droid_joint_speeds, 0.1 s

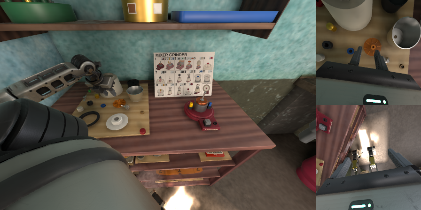R joints 119 42 -94 109 -64 97 -111, 377 -145 257, 0 0 -100, 0 -100 0, 110. L joints 116 121 -109 117 -113 78 32, 285 569 96, 35 23 -91, 56 -83 1, 37. Torso joints 374. Head 42 42. Camera 103 56 435, 56 50 -66, 66 -75 0

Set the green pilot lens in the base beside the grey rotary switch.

[0.01, -0.01, 0.01, -0.02, 0.02, 0.02, -0.01, 0.00, 0.06, 0.11, 0.19, -0.73, 0.23, -0.25, -0.95, 0.66, -0.011, 0.00, 0.00]
